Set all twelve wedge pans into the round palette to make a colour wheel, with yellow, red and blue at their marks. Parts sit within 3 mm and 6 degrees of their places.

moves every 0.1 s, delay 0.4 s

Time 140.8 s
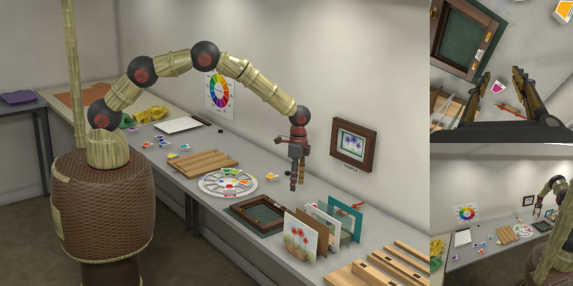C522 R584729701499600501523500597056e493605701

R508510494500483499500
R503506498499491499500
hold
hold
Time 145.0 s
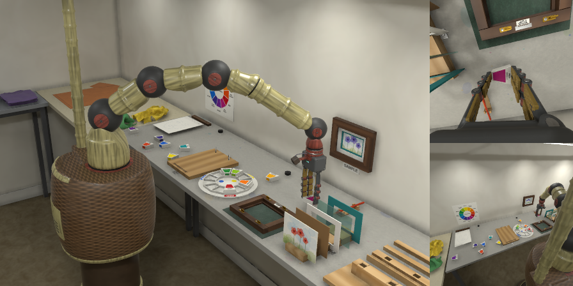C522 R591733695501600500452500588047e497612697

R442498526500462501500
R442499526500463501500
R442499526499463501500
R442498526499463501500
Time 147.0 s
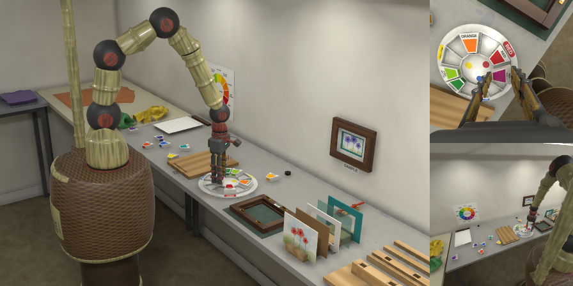C522 R505735733500600500455500411047e455575718

hold
hold
hold
R500499498
hold
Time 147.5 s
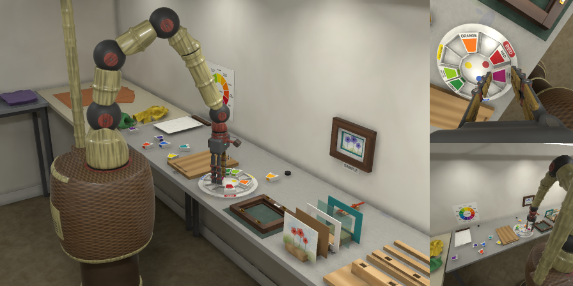C522 R505735733500600500455500411047e455575718

hold
R499498499
hold
hold
hold
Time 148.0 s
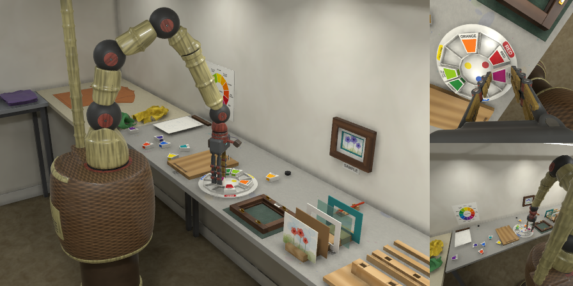C522 R505735732500600500455500411047e455575718

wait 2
R500503498
R500507498e511506502
R499510498e513507503
R500510499
R499510499
R499509499500499500510
R499506499500499499505
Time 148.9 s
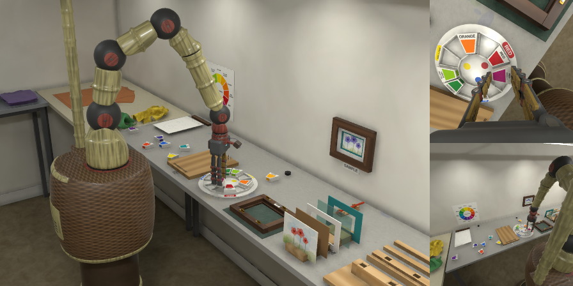C522 R505737732500600500455500411047e458576718

R500503500500500499509
R499500500
hold
hold
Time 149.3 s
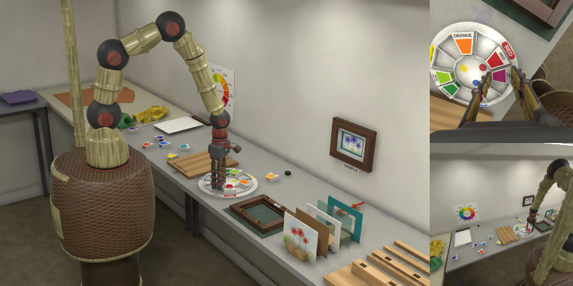C522 R505742732500600500456500410047e460579719

R499499499
hold
hold
hold
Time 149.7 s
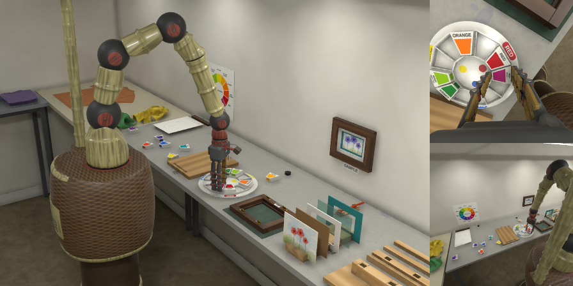C522 R505743732501600500455500410054e461579719

hold
R499494500
R498487501500502500500
R494477507500508500500
R487470515500515500500
R477470529501526500500
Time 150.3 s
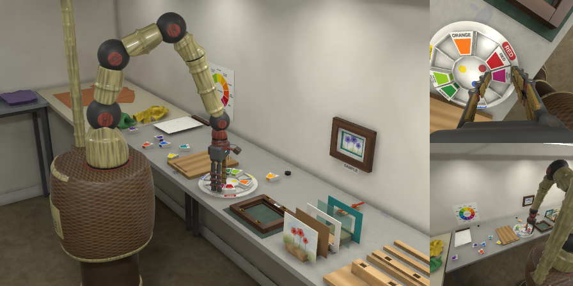C522 R505743732500600500455500410056e460579719

R467474542501535500500
R459483552501540501500
R456491556501542501500
R455498557501543501500
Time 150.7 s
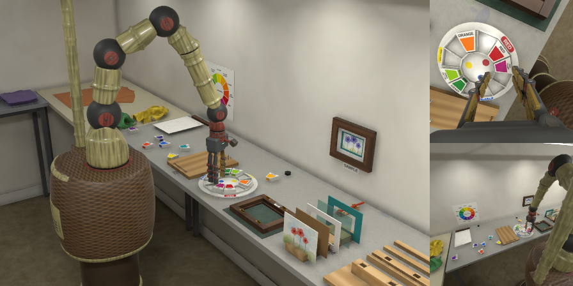C522 R501732738501600500437501422056e451571720

R455499557501543501500
R455499558502542502500
R455499558502542501500
R455499557502542501500
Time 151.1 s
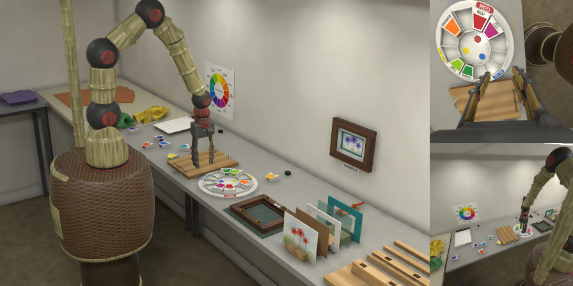C522 R483728760501600499405501470056e439568730

R455499557502542501500
R455498557502542502500
R455499557502543502500
R455499558502543501500
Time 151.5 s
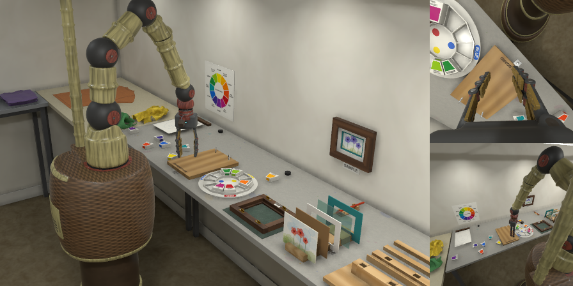C522 R465728784502600499405502530056e430568742

R455499558502542501500
R455498558502542501500
R455499556502543502500
R457501553502543502500
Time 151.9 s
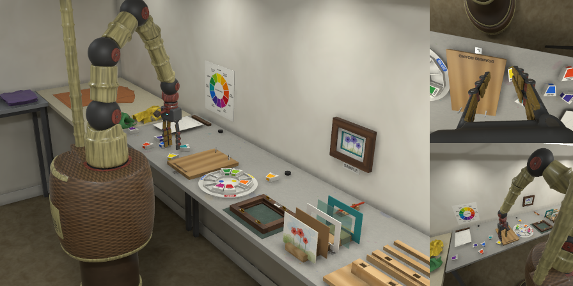C522 R447728808501600499439502579056e422571755

R460504550502542501500
R466510543501541501500
R472514536501538501500
R479517526501532501500
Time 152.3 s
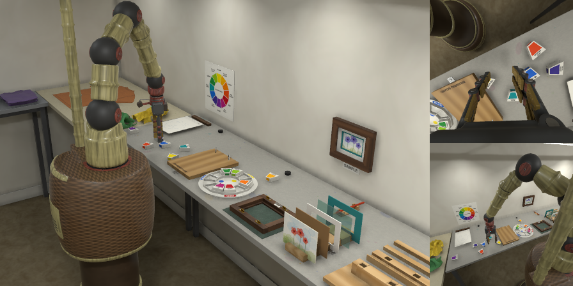C522 R429728831501600499495501600056e413577767

R485516517502524501500
R492512509502515501500
R496506504501507500500
R499502501501503500500
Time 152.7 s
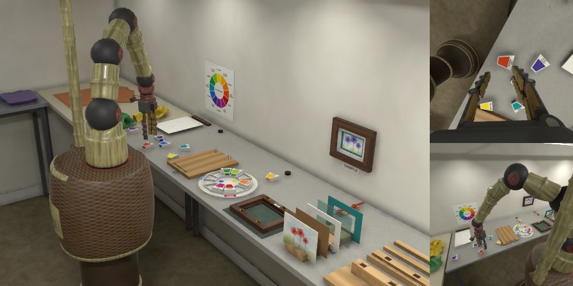C522 R417734847501600499547501588056e408585778

hold
hold
hold
hold
